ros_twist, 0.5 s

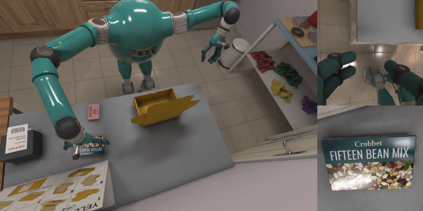R 630 -403 44, 6 -2 -100, -23 -97 0, 126, tips 0 -92 134, 12 91 135, -12 91 135. L 361 325 167, 30 -26 -92, -8 -97 25, 40, tips 0 29 145, 12 -27 146, -12 -28 146. Base. Camera 810 -226 798, -35 26 -90, 31 94 15

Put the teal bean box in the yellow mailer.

right_twist: {linear: {x: 0.003, y: -0.001, z: -0.051}, angular: {x: 0.00, y: 0.00, z: -0.01}}
right_gripper: {position: 0.126}
right_thumb: {thumb_x: 0.000, thumb_y: 0.000, thumb_z: 0.000}
right_index: {index_x: 0.000, index_y: 0.000, index_z: 0.000}
right_middle: {middle_x: 0.000, middle_y: 0.000, middle_z: 0.000}
left_twist: {linear: {x: 0.000, y: 0.000, z: 0.000}, angular: {x: 0.00, y: 0.00, z: 0.00}}
left_gripper: {position: 0.039}
left_thumb: {thumb_x: 0.000, thumb_y: 0.000, thumb_z: 0.000}
left_index: {index_x: 0.000, index_y: 0.000, index_z: 0.000}
left_middle: {middle_x: 0.000, middle_y: 0.000, middle_z: 0.000}
cmd_vel: {linear: {x: 0.000, y: 0.000}, angular: {z: 0.000}}
